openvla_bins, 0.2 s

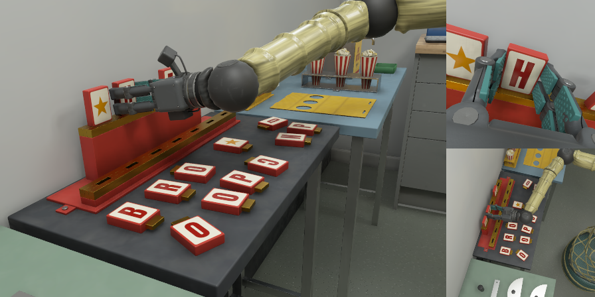R -183 -101 786, -87 2 49, 46 -33 82, 49. Camera 320, -2 -93 -35

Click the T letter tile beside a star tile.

128 128 128 128 128 127 139
